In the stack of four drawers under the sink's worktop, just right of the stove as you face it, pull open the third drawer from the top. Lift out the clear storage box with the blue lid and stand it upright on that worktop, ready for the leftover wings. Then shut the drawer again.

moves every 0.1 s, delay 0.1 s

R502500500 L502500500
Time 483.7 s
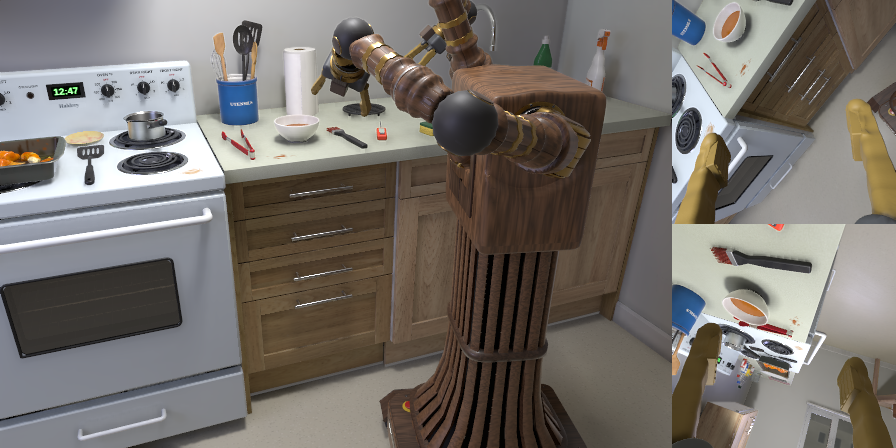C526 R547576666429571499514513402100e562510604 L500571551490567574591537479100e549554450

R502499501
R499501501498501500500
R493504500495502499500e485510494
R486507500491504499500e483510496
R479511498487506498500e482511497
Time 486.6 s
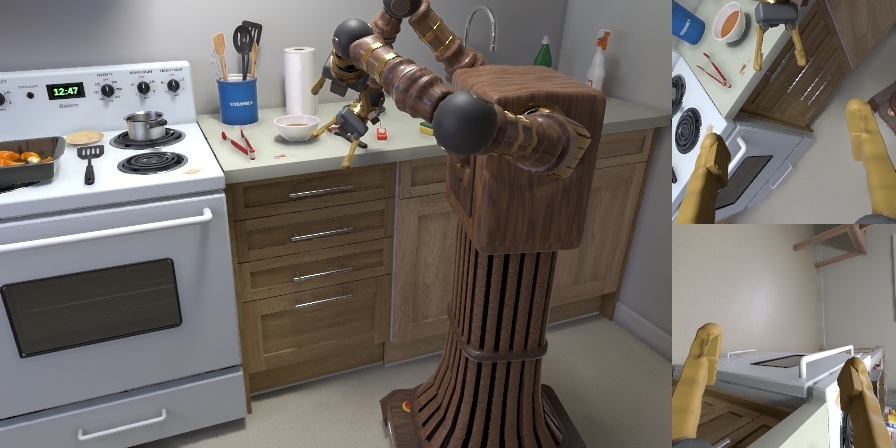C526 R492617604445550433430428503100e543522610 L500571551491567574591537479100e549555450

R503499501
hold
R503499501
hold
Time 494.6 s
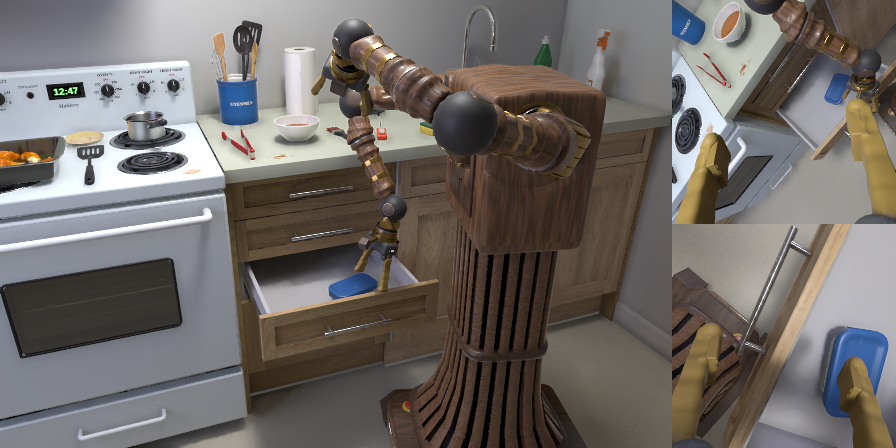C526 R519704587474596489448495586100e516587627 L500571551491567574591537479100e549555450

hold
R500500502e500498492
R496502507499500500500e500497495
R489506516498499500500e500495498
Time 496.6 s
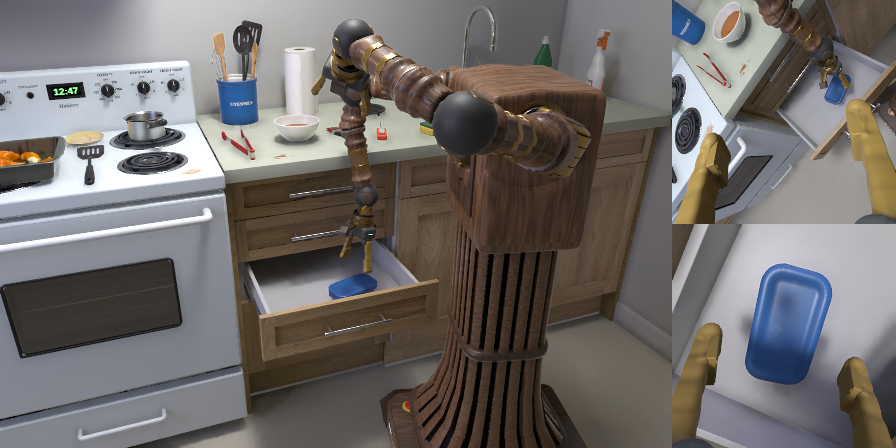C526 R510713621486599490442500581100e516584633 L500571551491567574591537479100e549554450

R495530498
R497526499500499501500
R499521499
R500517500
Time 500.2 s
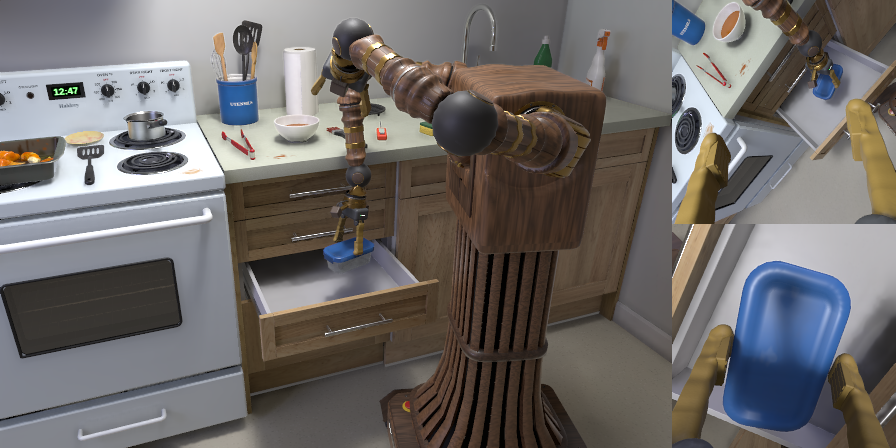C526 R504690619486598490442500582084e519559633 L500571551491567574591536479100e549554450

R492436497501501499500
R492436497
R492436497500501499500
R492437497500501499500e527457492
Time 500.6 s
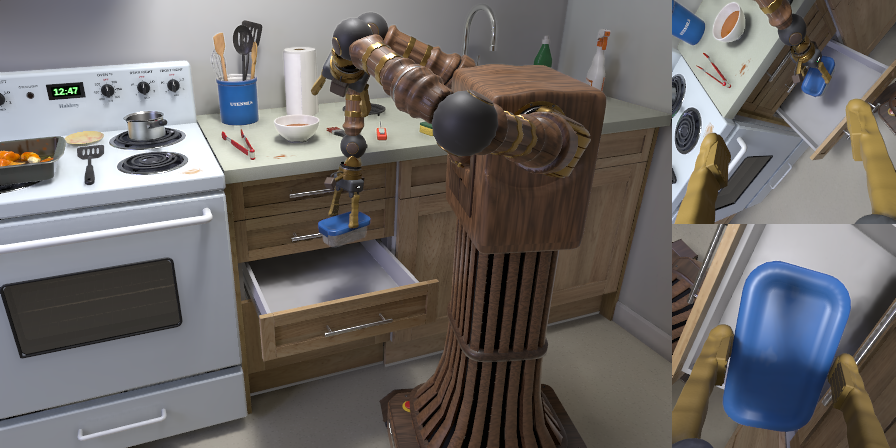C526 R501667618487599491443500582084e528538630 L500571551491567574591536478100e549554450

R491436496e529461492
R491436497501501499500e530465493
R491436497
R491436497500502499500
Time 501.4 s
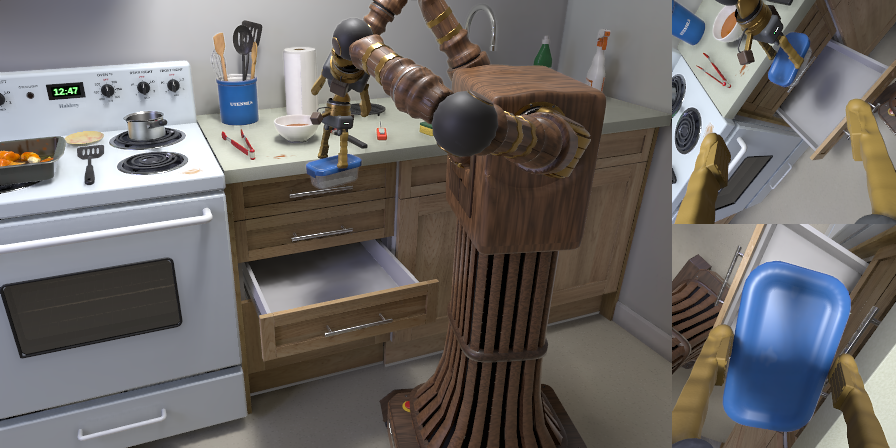C526 R493622617488599492446500584084e556511627 L500571551491567574591536479100e549555450

R489452532500506500500e505498515
R491468547500508501500e497504522
R494481557500510501500e492508525
R500491563500510501500e490510528
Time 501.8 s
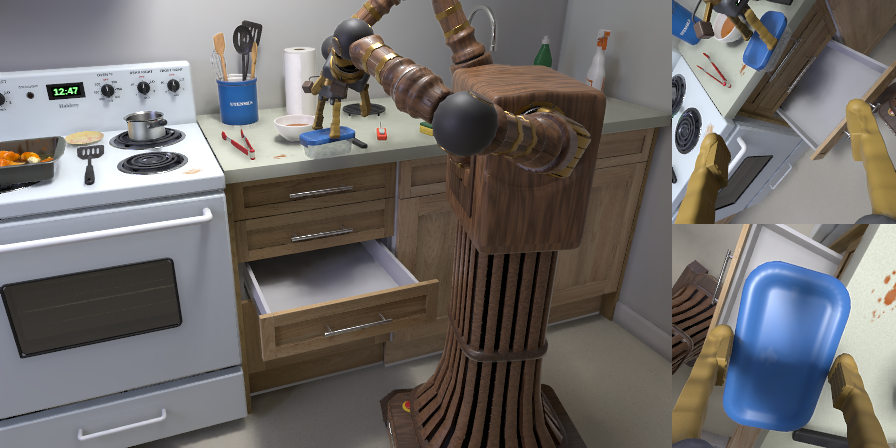C526 R489609631487599492454501589084e563508635 L500571551491567574591537479100e549555450

R505496563500510502500e491510528
R509503557500509502500e489511525
R511510547501508501500e485513521
R509518531
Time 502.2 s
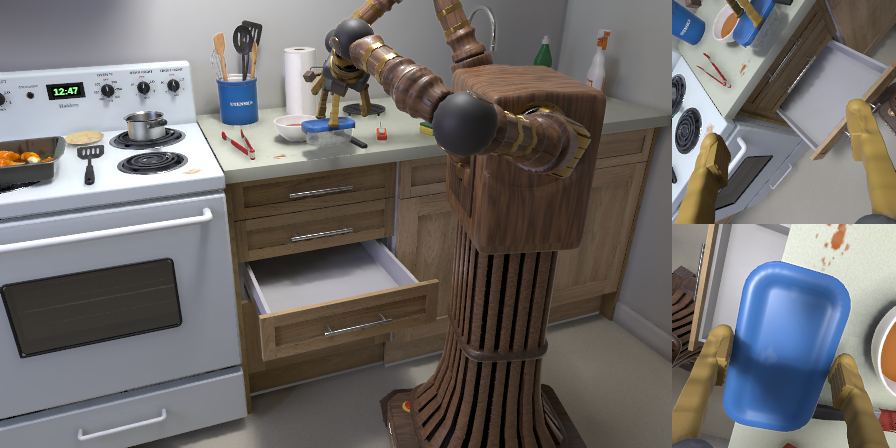C526 R491609651484598493464501593084e565509645 L500570551491567574591537479100e549555450

R505521518501503500500
R503521507
R502517503
R502511500
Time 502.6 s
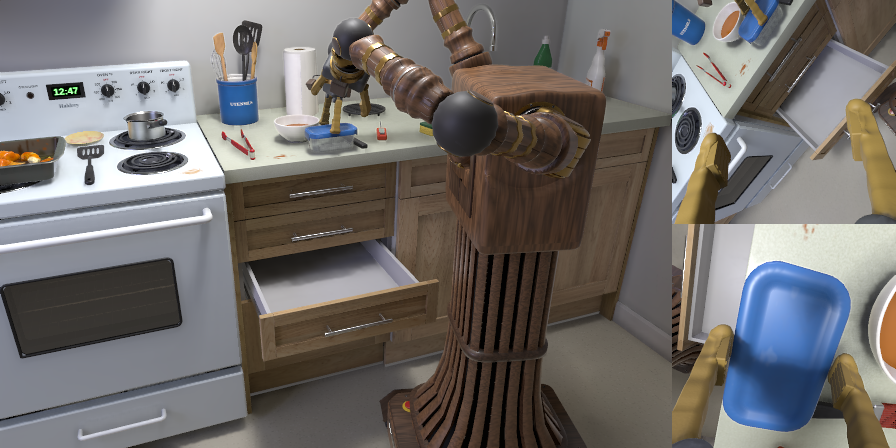C526 R492617656484599494467500594084e562512648 L500571551491567574591537479100e549555450

hold
R502501500
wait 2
R502501500500500500516
hold
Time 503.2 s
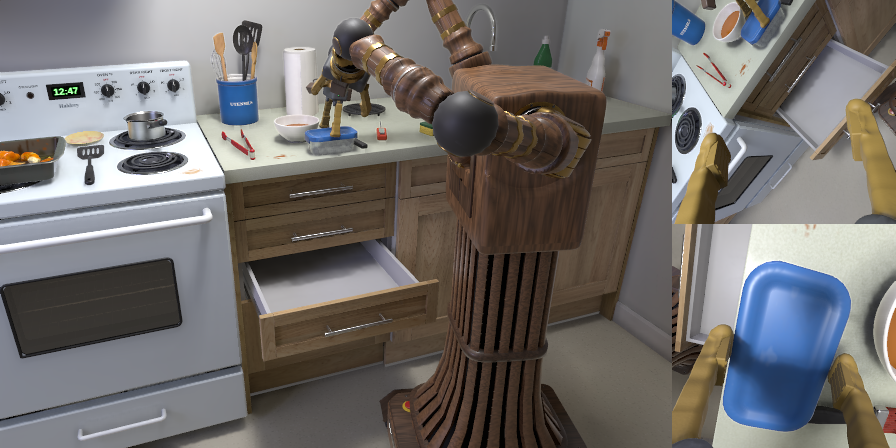C526 R492618656484599494467500594084e561512648 L500571551491567574591537479100e549555450

hold
hold
R503493500
R503482501
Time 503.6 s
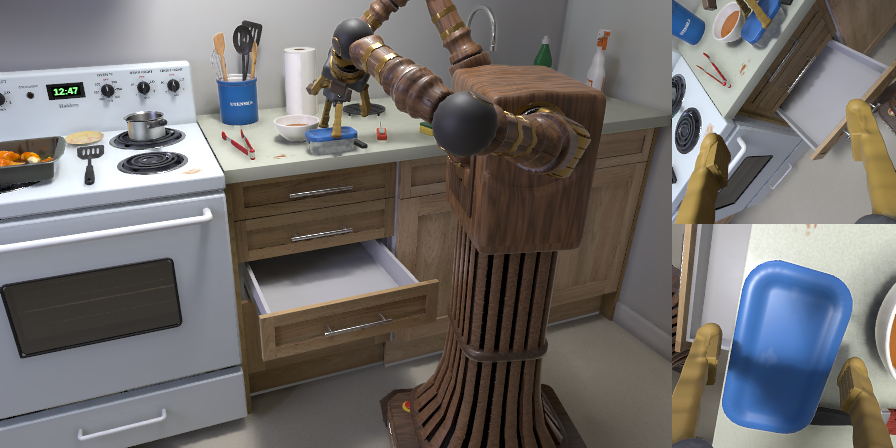C526 R492618656484599494467500594100e561512648 L500571551491567574591537479100e549555450

R503470500500500501500
R503462499
R498466488499500503494
R487479471496499507500e491502493
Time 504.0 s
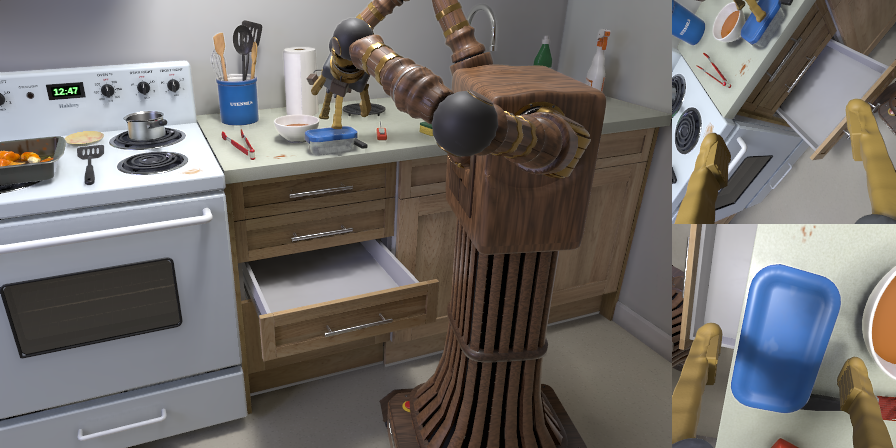C526 R493608656483598494467500594100e568509645 L500570551491567574591537479100e549555450

R477494454494499510500e480507493
R471505444493499512500e472510493
R474513442493499513493e466512491
R480522441494498513500e464515490
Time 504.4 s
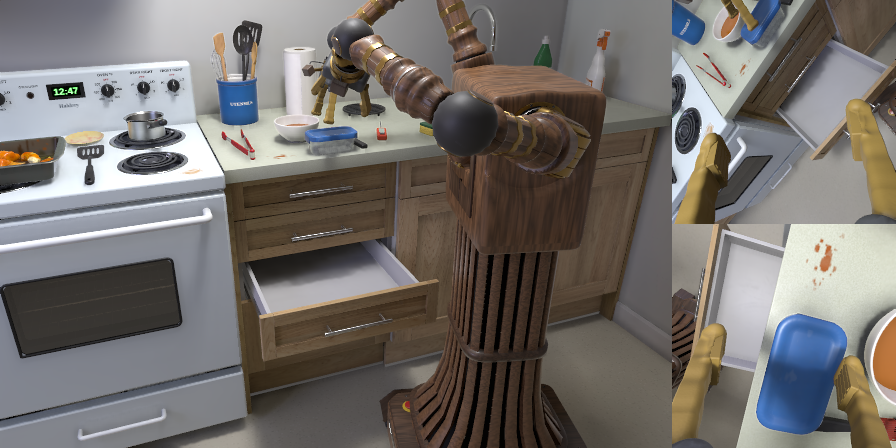C526 R484606640472595488466502594091e565509643 L500571551491567574591537479100e549555450

R490532445495498512492e462517490
R501541451497497511500e459520490
R511548459499497509490e458522490
R521553467501497508500
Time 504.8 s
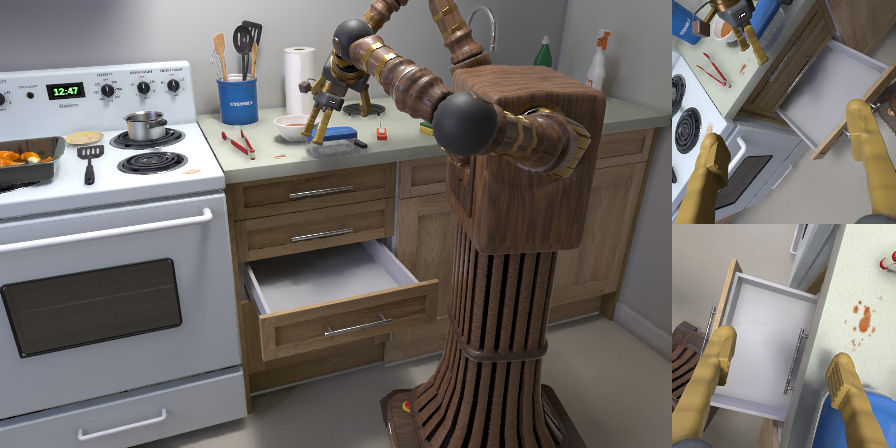C526 R481618621459590482463501593076e557512639 L500570551491567574591537479100e549554450

R527555473502497506490
R530556476502497505500
R530555478503497505491
R530556478503497505500e449545475
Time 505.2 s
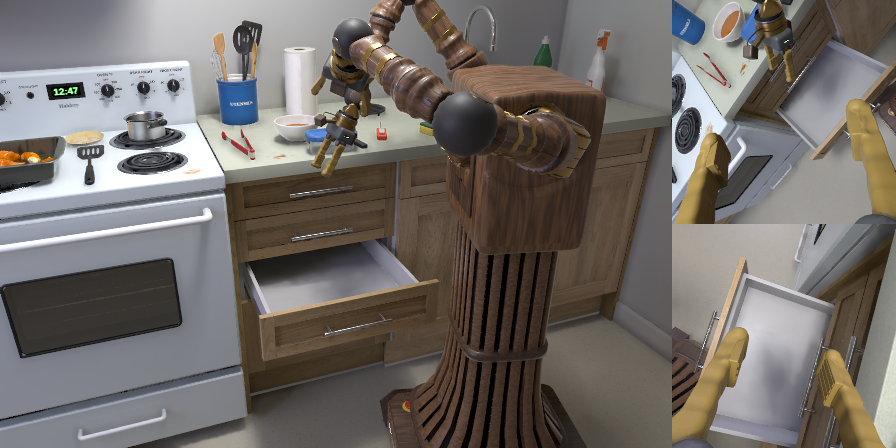C526 R489637611454587483460496591058e543521635 L500571551491567574591537479100e549555450

R529555477503498505492e450551472
R528555475503498504500e452558471
R526555475504500504492e457563465
R524556474505501504500
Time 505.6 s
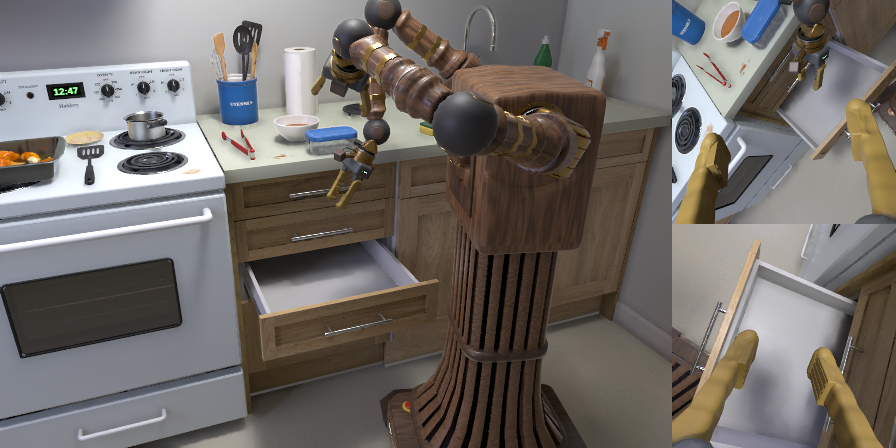C526 R499657603449585486458490590042e527539625 L500571551491567574591537479100e549555450

R522556472505502503494
R520556470505503503500e479569456
R518556470506504503495e485569464
R517556469507505503500e490572474
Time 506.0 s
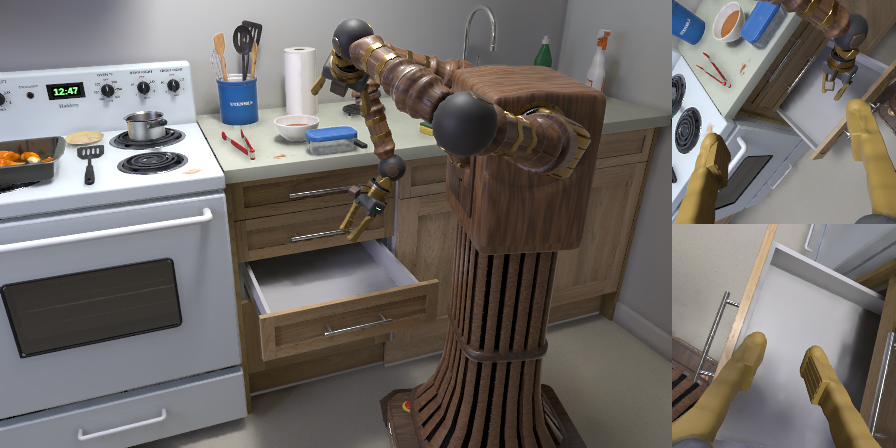C526 R506678593446584492461483590029e519563608 L500570551491567574591537479100e549554450

R516556468507505502494e495573482
R515555467507506502500e501574486
R515555467506506502495e506574491
R516555468506506502500e513574490
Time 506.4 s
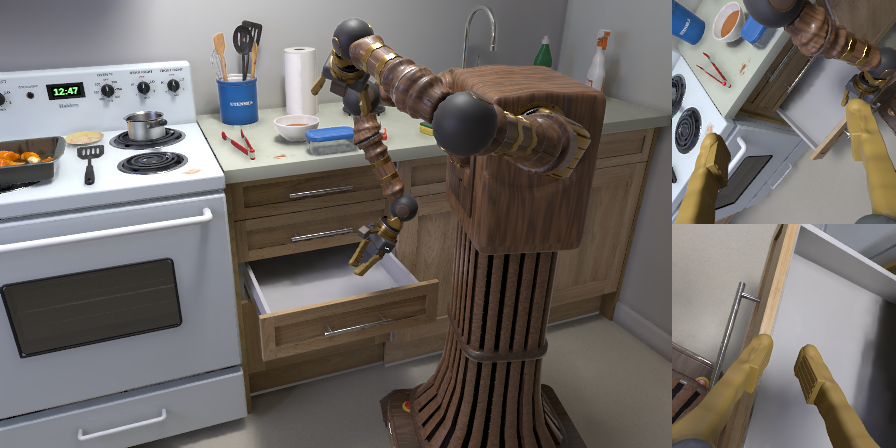C526 R510698581443582504468473591019e519589602 L500571551491567574591537479100e549555450

R514554473506506502495e518571493
R510552480506505502500e522568497
R504542495505504502500e518552505
R497526514503503501500
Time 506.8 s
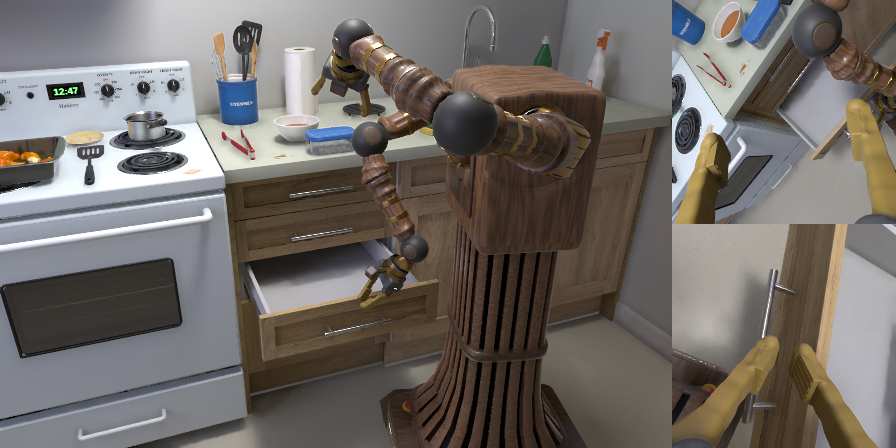C526 R515717571442580515475466590012e526613599 L500571551491567574591537479100e549555450

R490511530502501501500
R487503538502500501500
R486501544504500502500
R482500553508500503500
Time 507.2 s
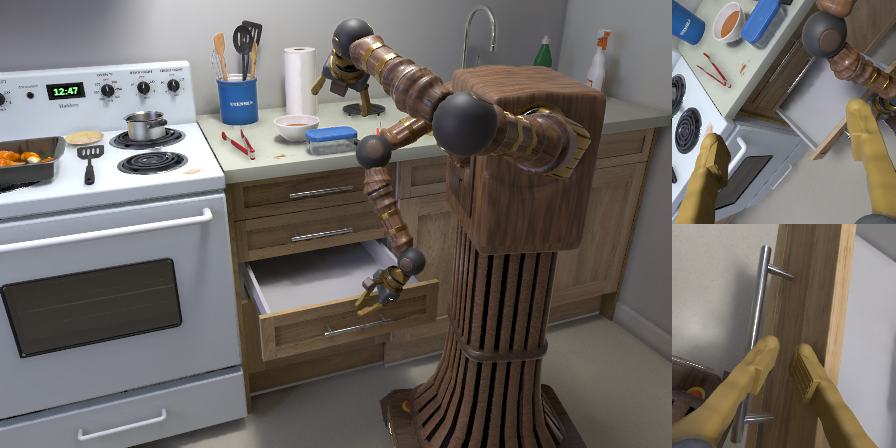C526 R512722580441579518477463590010e525615606 L500570551491567574591537479100e549555450

R480500559512500504500
R480499560514500504500
R480499560514500505500e498501515
R480498560514500505500e499502514
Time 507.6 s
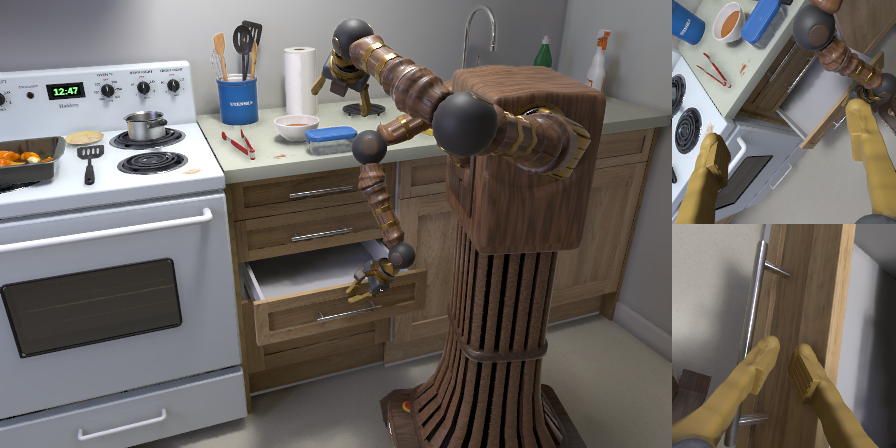C526 R504723600438573528478450584011e523614613 L500571551491567574591537479100e549555450

R480498560514501505500
R480498559514501505500
R480498559514500505500
R480498559514500505500
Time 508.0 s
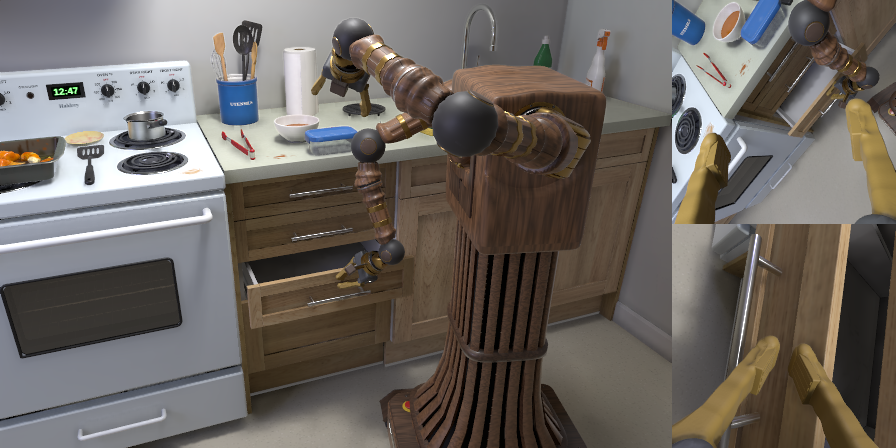C526 R497723621434564540482435574011e523615618 L500571551491567574591537479100e549555450

R481498557514500505500
R482498553512500505500
R485498546510500504500
R489498537507500503500
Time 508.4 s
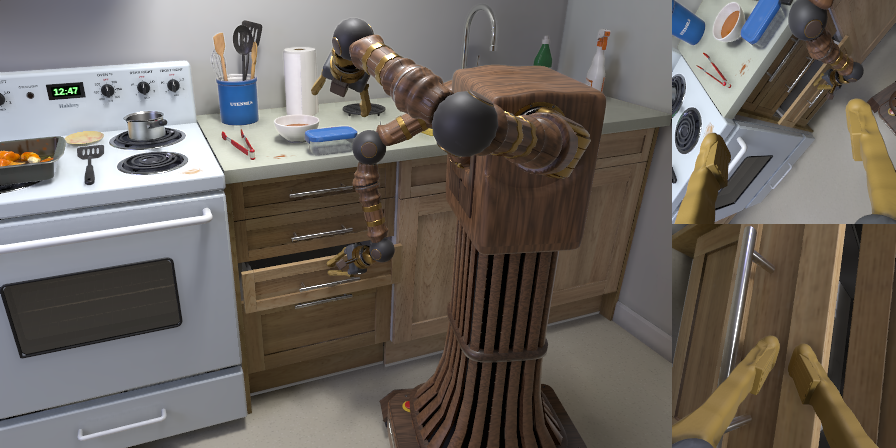C526 R490723641430552549486423563011e525619625 L500571551491567574591537479100e549555450

R492498529505500501500e504506507
R494499523503500501500
R496499517
hold
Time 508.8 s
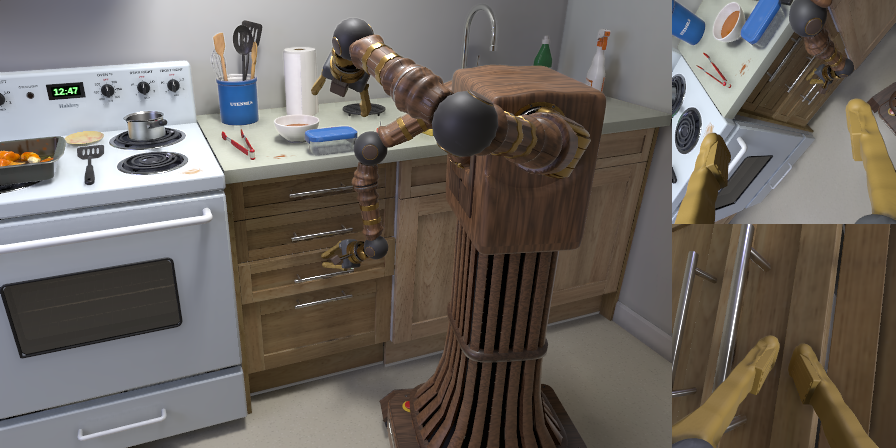C526 R486722651429548552488419558012e526620628 L500571551491567574591537479100e549555450

hold
hold
R505496494499500499509
R510493486497500499525
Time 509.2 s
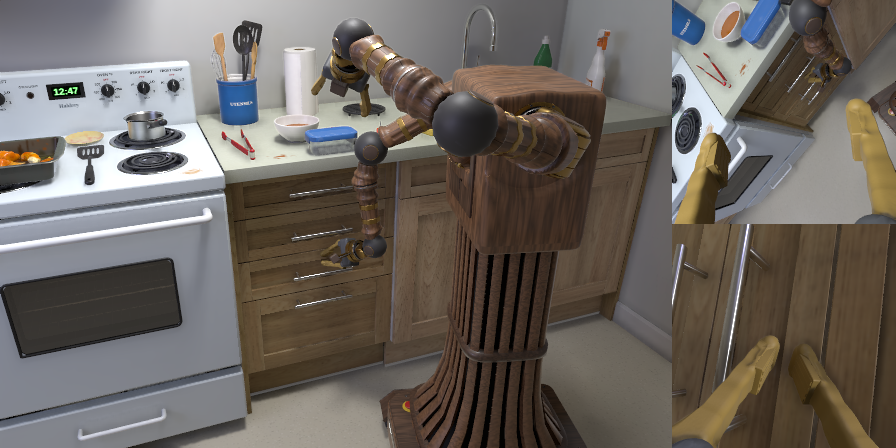C526 R486722653429548552488419558012e525620628 L500571551491567574591537479100e549555450

R517488473495500498500
R522486465493500498523
R525484460493500497500
R525484460493500497514
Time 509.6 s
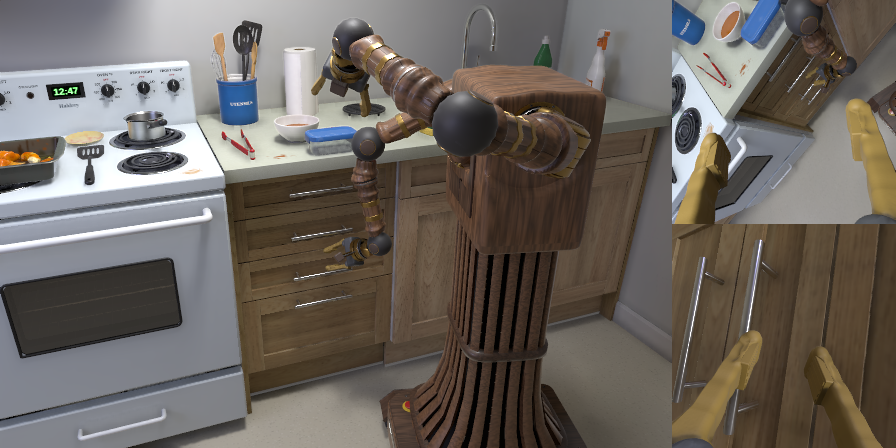C526 R492718643430553549486424563052e522614625 L500571551491567574591537479100e549555450

R521486467494500498500
R516490476495500499500e497491489
R509494487
R505497494
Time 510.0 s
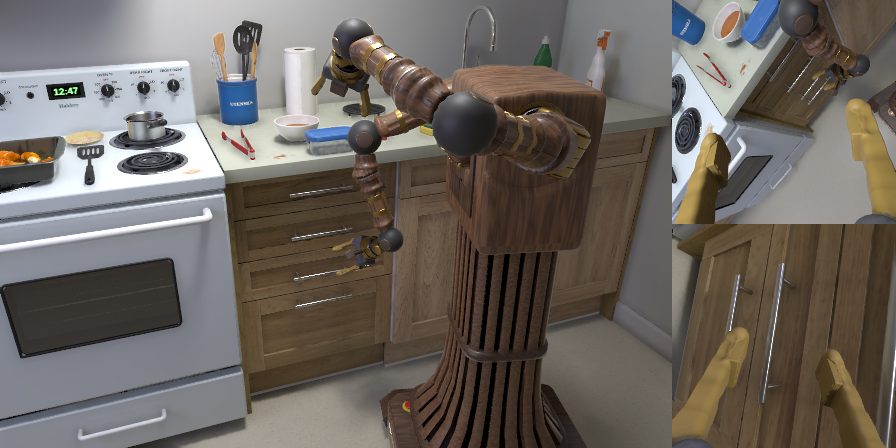C526 R498714632432558544484429568061e521610621 L500570551491567574591537479100e549555450

hold
hold
hold
hold
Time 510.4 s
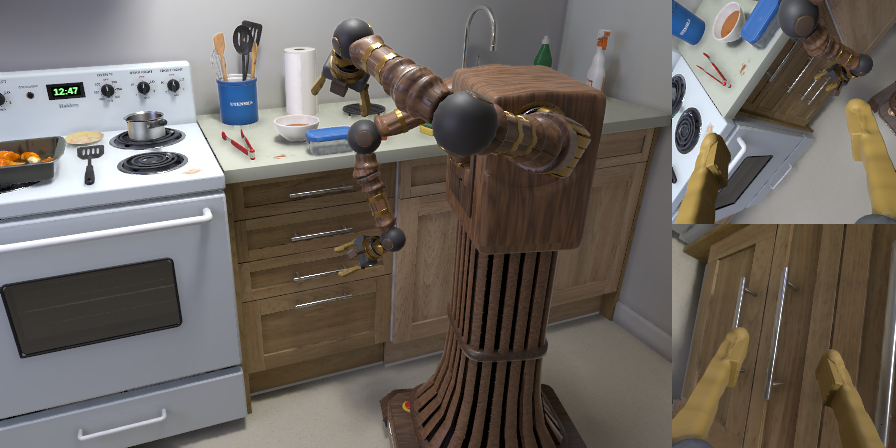C526 R499714631432558544484429569061e521610621 L500571551491567574591537479100e549555450

hold
hold
hold
hold
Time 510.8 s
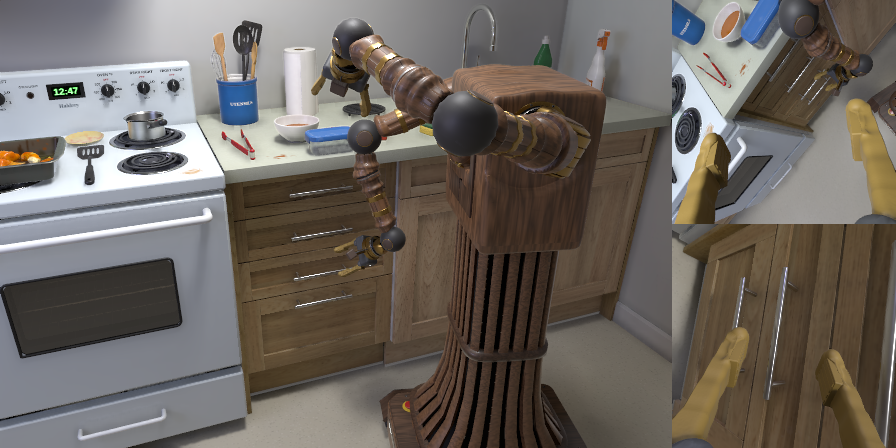C526 R499714631432558544484429569061e521610621 L500571551491567574591537479100e549555450

hold
hold
hold
hold
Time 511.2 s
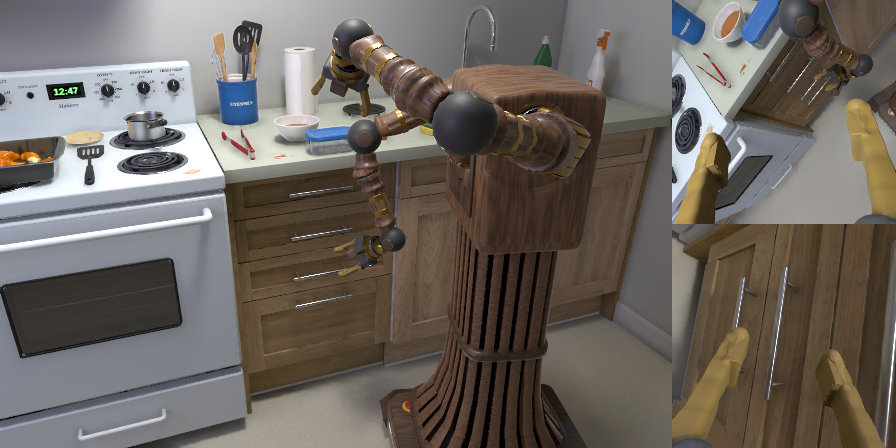C526 R499714631432558544484429569061e521610621 L500571551491567574591537479100e549555450

hold
hold
hold
hold
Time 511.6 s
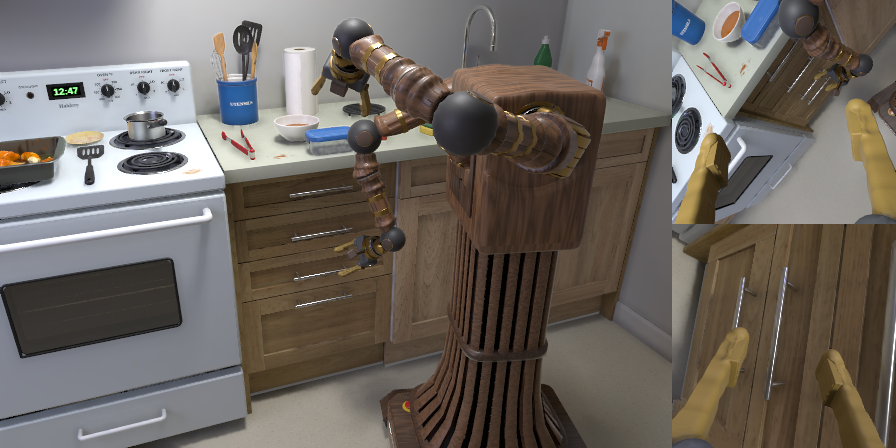C526 R499714631432558544484429569061e521610621 L500571551491567574591537479100e549555450

done
